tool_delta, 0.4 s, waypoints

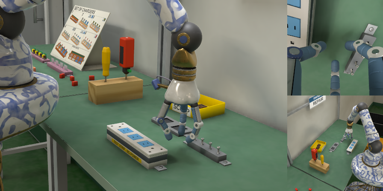R 104 408 1034, -2 100 0, 96 2 28, 42, tips 0 -28 147, 26 15 146, -26 15 146. Base. Camera 467, 1 28 96, 100 -3 0

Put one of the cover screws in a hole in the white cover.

R453582503499500528481t500508499i490495499m509495499 B500500500
